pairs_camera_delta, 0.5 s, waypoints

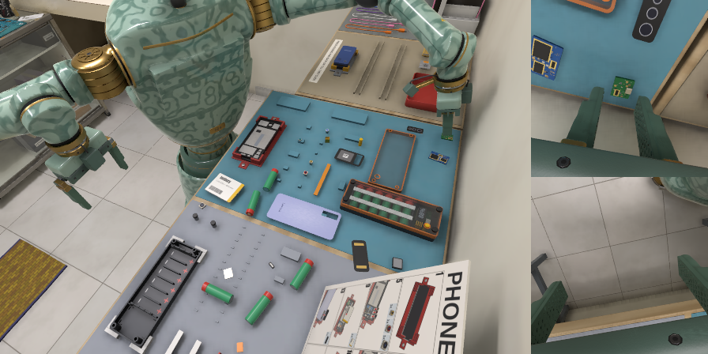R -365 14 690, 9 62 78, 42 -73 54, 110. L 472 -134 791, 35 66 66, 37 -75 55, 32. Base. Camera 610, -9 -63 -77

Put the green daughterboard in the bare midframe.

R: position x=+0 y=+0 z=+0 | L: position x=+10 y=+18 z=+22 rotation rx=+0.1 ry=+0.4 rz=+0.4
